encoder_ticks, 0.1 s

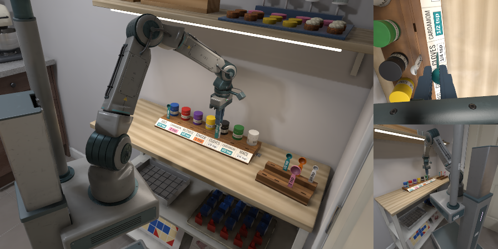R joints -39 30 -42 100 23 58 57, 558 64 984, 1 -1 -100, -93 -36 0, 10. Torso joints 495. Base. Camera -134 -684 1544, 50 71 -50, 84 -55 6
1604,2392,1565,3190,2310,2710,2698,10,495,0,0,2048

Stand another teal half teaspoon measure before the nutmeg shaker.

1531,2396,1565,3182,2312,2715,2767,0,495,0,0,2048
